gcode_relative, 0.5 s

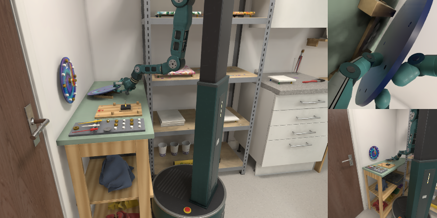R 561 66 918, 91 28 -31, 30 8 95, 15, tips 0 -7 156, 17 10 113, -17 10 113. Base. Camera -448 1109 1330, 47 -80 -38, -86 -50 0

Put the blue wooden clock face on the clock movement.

G91 G1 X-65.5 Y72.9 Z34.1 A0.1 B-1.2 C0.0 S10.8
M100 (thumb) 0.0 2.8 -2.3
